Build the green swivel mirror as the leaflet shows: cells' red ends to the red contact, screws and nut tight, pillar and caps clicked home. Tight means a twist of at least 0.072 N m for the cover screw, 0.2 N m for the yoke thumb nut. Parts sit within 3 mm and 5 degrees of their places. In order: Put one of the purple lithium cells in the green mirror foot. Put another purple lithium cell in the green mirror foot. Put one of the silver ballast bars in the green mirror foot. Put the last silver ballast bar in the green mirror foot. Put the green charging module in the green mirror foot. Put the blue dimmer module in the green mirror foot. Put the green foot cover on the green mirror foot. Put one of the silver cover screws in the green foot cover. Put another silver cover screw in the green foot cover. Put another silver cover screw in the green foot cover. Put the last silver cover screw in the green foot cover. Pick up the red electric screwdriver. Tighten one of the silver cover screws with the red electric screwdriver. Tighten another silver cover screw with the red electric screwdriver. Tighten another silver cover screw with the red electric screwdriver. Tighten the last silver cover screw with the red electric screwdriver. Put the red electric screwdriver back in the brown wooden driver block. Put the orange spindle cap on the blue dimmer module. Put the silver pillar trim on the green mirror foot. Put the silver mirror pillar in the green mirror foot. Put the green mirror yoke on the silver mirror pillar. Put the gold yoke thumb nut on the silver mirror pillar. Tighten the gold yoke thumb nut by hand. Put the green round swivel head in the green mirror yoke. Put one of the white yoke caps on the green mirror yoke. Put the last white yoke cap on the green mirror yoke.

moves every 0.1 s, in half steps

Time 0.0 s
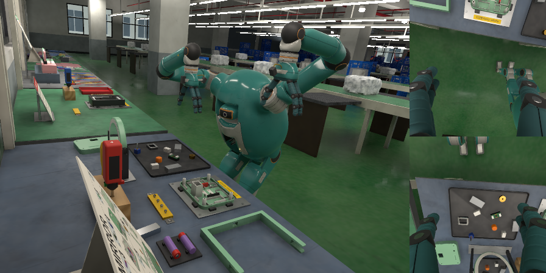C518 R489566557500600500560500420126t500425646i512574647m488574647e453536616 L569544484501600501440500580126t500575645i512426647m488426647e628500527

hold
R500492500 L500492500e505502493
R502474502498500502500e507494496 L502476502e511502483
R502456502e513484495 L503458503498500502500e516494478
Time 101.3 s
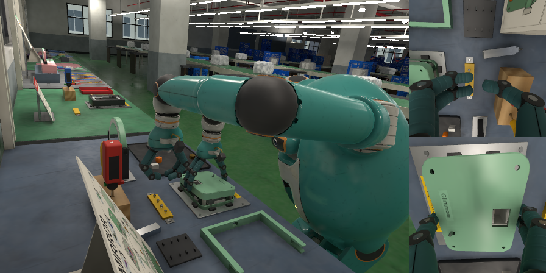C518 R512606457499600500414499449126t500426646i512570647m488569647e512542531 L481586414500600500413500451013t500515629i512486631m488486631e525520354

hold
hold
hold
R498502498
R498504498
hold
hold
hold
R500504500
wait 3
R500502502
R500500500
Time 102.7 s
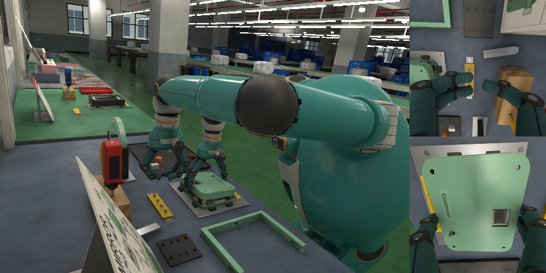C518 R512606457499600500414499449126t500426646i512570647m488569647e512542532 L481586414500600500413500451013t500515629i512486631m488486631e525520354

R497500497
R498500498
R498498500
hold
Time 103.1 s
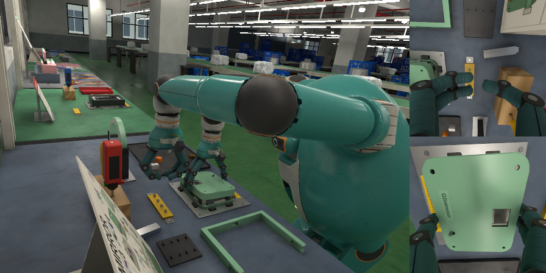C518 R512606457499600500414499449126t500426646i512570647m488569647e512542531 L481586414500600500413500451013t500515629i512486631m488486631e525520354

R500500500
R500504500
R500506500
R500506500
R498506500
R500504502t500520506m500487503
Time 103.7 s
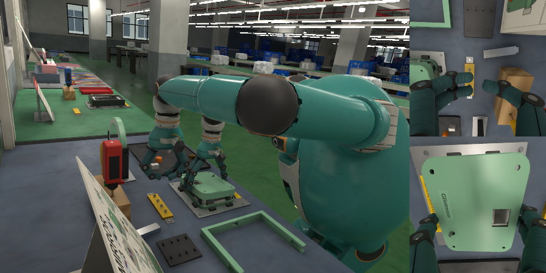C518 R512606457499600500414499449126t500426646i512570647m488569647e512542531 L481586414500600500413500451013t500515629i512486631m488486631e525519354

R502502502
R500502502
R500500500
R502500500
R502500498
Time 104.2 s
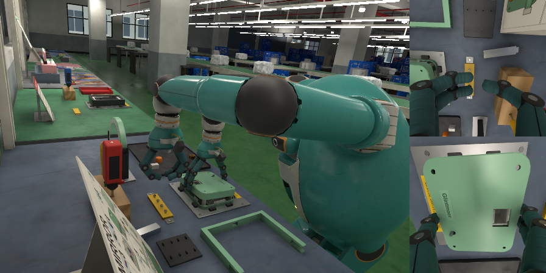C518 R512606457499600500414499449126t500427646i512570647m488570647e512542532 L481586414500600500413500451013t500515629i512486631m488486631e525520354

R501498496
R499498496
R497500497t500518505i500487504m500485504
R498504498
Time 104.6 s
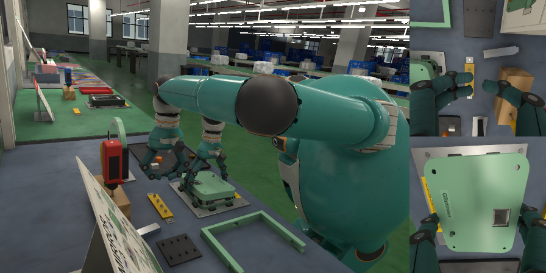C518 R512606456499600500414500449126t500427646i512570647m488570647e512542531 L481586414500600500413500451013t500515629i512486631m488486631e525519354

hold
R500506500
R500506500
R500504500500498500500
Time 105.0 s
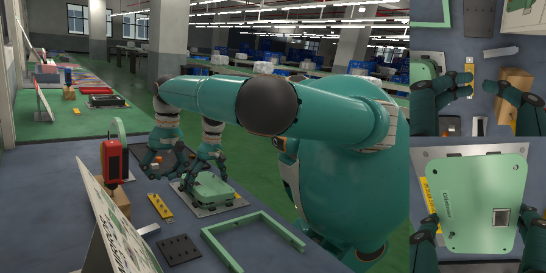C518 R512607456499600500414499449126t500427646i512570647m488570647e512542531 L481586414500600500413500451013t500515629i512486631m488486631e525519354

R500504500
R500504498502500502500
R500506498504500501500
R500504500504500499500
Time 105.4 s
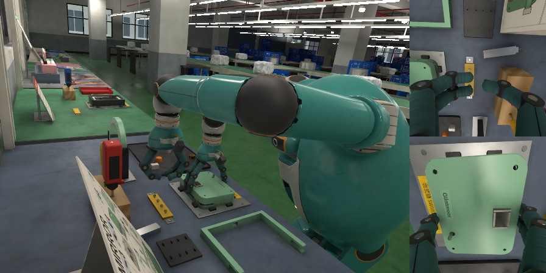C518 R512608456499600502414500448126t500426646i512570647m488570647e512542530 L481586414500600500413500451013t500515629i512486631m488486631e525519354

R500504500503500497500
R500504500503500497500
R500504500505500497500
R500504500505500497500
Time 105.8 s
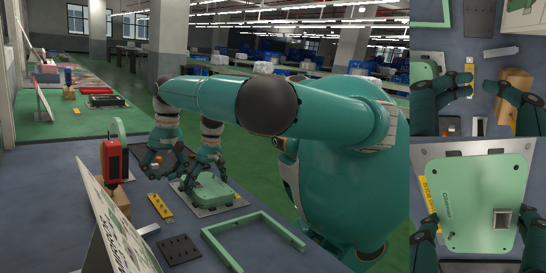C518 R512608456501600505414503448126t500427646i512570647m488570647e511543527 L481586414500600500413500451013t500515629i512486631m488486631e525520354

R500504500505500497500
R498504500505500497500
R498504500505500495500
R500506500503498497500
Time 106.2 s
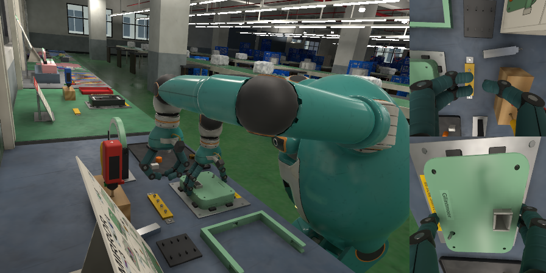C518 R512609456504599510415508449126t500427646i512570647m488570647e511543525 L481586414500600500413500451013t500515629i512486631m488486631e525519354

R500506502500498502500
R502504502497498505500
R502504502495500507500
R502504502496502509500
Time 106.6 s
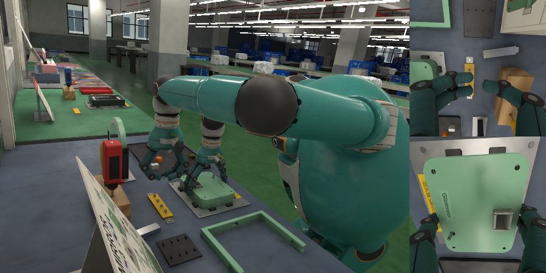C518 R512609456500600508415505448126t500426646i512570647m488570647e511542526 L481586414500600500413500451013t500515629i512486631m488486631e525520354

R500500500500500500500 L500500500
hold
hold
hold
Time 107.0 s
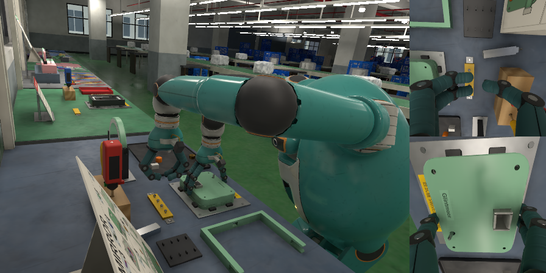C518 R512609456500600508415504448126t500426646i512570647m488570647e511542526 L481586414500600500413500451013t500515629i512486631m488486631e525520354

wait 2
R500504500
R500506500
R500510500
R500512500
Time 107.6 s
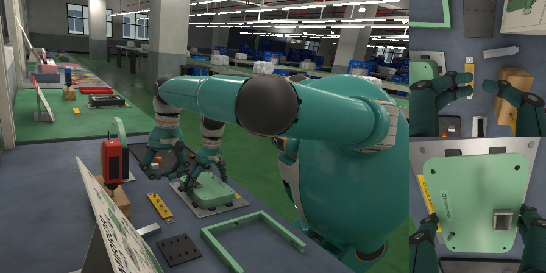C518 R512609456501600508415505448126t500426646i512570647m488570647e511543526 L481586414500600500413500451013t500515629i512486631m488486631e525519354

R500498500500500500500
hold
hold
hold
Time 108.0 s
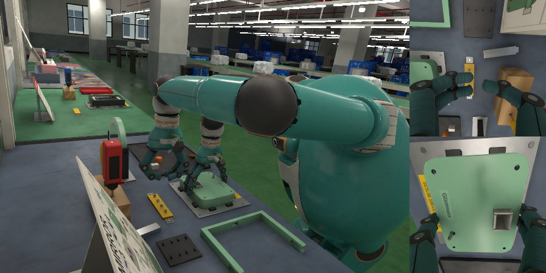C518 R512609456501600508415505448126t500426646i512570647m488570647e511543526 L481586414500600500413500451013t500515629i512486631m488486631e525520354

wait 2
R500502500
R500504500
R500508500 L500500500
R500510500
R500500500
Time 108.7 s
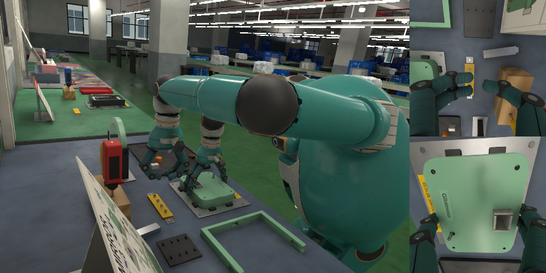C518 R512609456501600508415505448126t500426646i512570647m488570647e511543526 L481586414500600500413500451013t500515629i512486631m488486631e525519354

hold
hold
R500500500
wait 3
R500504500
R500506500498500502500
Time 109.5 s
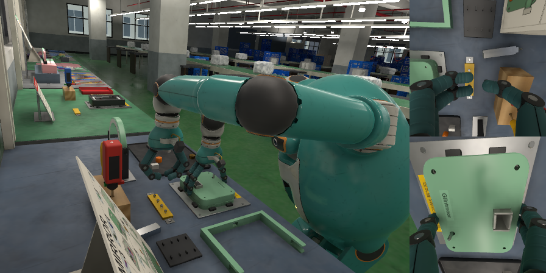C518 R512609456501600508415505448126t500426646i512570647m488570647e511543526 L481586414500600500413500451013t500515629i512486631m488486631e525519354

R500510500
R500512502i500488503
R500500500500500500500
hold
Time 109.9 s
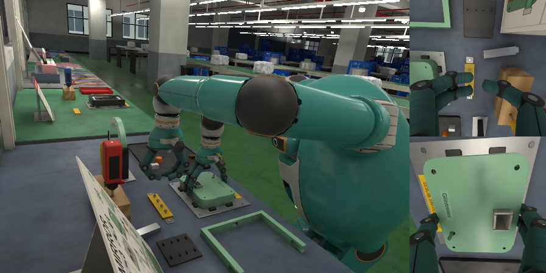C518 R512609456501600509415506448126t500426646i512570647m488570647e511543526 L481586414500600500413500451013t500515629i512486631m488486631e525520354

R500500500
hold
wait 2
R500502500t500514504i500491502m500489503
R500502500498500502500t500505502i500497501m500496501
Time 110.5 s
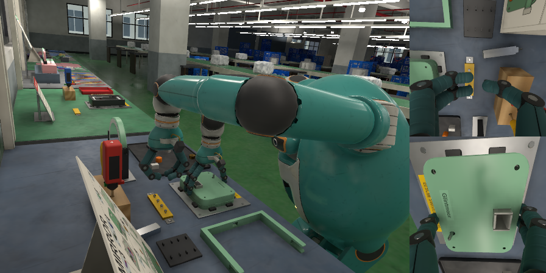C518 R512609456501600508415505448126t500426646i512570647m488570647e511543526 L481586414500600500413500451013t500515629i512486631m488486631e525519354

Rt500499500i500501500m500501500 L500500500
Rt500498499i500502500m500502500
Rt500497499i500503500m500503500
Rt500496498i500504499m500504499
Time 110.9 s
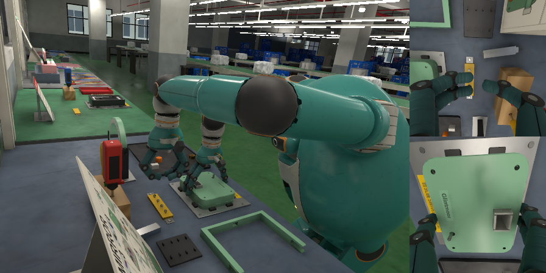C518 R512609456500600508415504448126t500423645i512574647m488573647e511543526 L481586414500600500413500451013t500515629i512486631m488486631e525519354

Rt500495497i500506497m500506497
Rt500498498m500505497
Rt500499499m500504498
Ri500502499
hold
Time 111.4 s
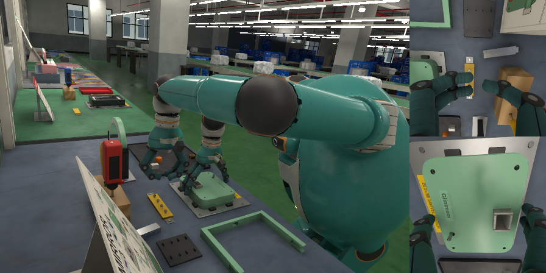C518 R512609456500600508415504448126t500419642i512579644m488579644e511543526 L481586414500600500413500451013t500515629i512486631m488486631e525519354

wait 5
R500496500
R500474500
R495454507500498500500
R468460542500492500500
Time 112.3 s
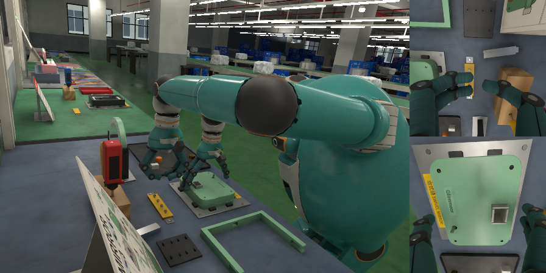C518 R512604457500600508415504448126t500419642i512579644m488579644e511540527 L481586414500600500413500451013t500515629i512486631m488486631e525519354

R439478578498486498500 L499502504
R423494598496484499500 L492518522
R419502601496482499500 L486536542
R418506603496482499500 L479558566
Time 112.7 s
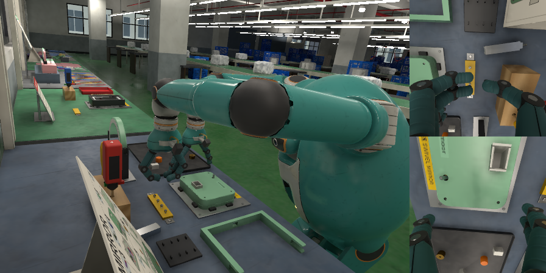C518 R496601476500600505422503438126t500419642i512579644m488579644e516537545 L480590419500600500413500451013t500515629i512486631m488486631e522522358

R416506604496482501500 L471574586
R418508605498482500500e527490551 L469582596
R418506603498482500500 L471580594
R421506601498482500500 L478566572
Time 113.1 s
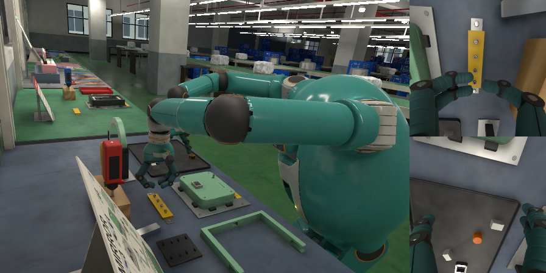C518 R478603499500600502431501428126t500419642i512579644m488579644e523536558 L474607438501600499413500451013t500515629i512486631m488486631e513533377

R424508596498482500500 L486548548
R442514574498486500500 L491524524
R463518547498492502500 L497508507
R482514522500496502500
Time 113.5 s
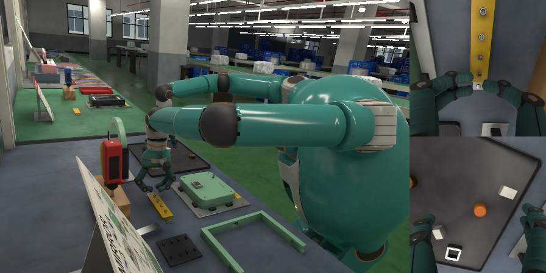C518 R466605515500600500438500422126t500419642i512579644m488579644e525538560 L471613445500600499413500451013t500515629i512486631m488486631e512537385

R495504505
hold
hold
R500500500 L500514498
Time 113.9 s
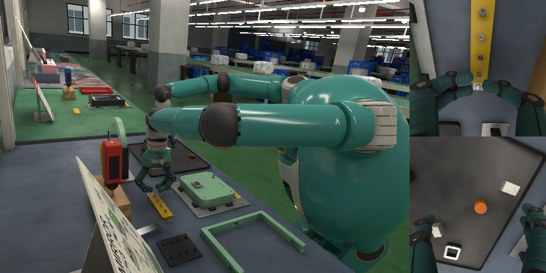C518 R464606516500600500439500421126t500419642i512579644m488579644e524538560 L472613445500600500413500451013t500515629i512486631m488486631e512537385

L500526498500498500500
L500526498
L498518498
hold
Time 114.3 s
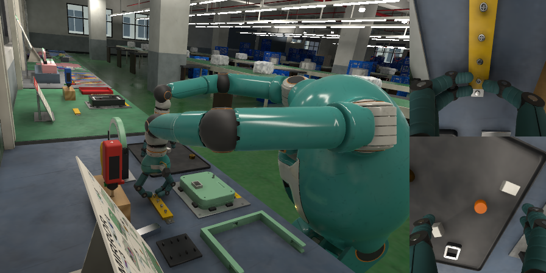C518 R464606516499600500439500421126t500419642i512579644m488579644e524538560 L471618445500600500413500450013t500515629i512486631m488486631e512540385

hold
L500502500
hold
Lt500496500i500504500m500504500
Lt500495500i500505500m500505500
hold
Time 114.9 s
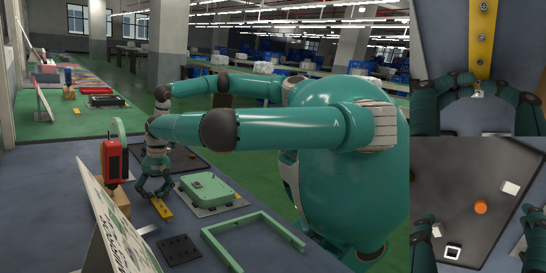C518 R464606516499600500439500421126t500419642i512579644m488579644e524538560 L471619445500600500413500450007t500512629i512488630m488488630e512540385

Lt500496500i500505500m500505500
Lt500501500i500502500m500505500
Lt500502500i500499500m500505500
L500502500t500500499i500501500m500499500
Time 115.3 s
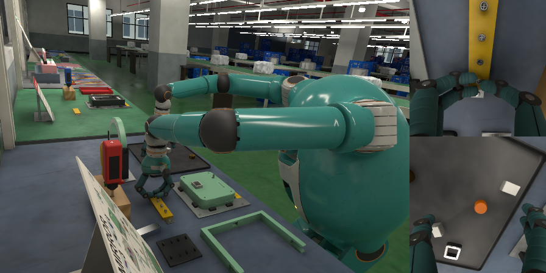C518 R464606516499600500439500421126t500419642i512579644m488579644e524538560 L471619445500600500413500450003t500512629i512490630m488495630e512540385

Lt500497498i500502499m500499499
Lt500497499
hold
hold
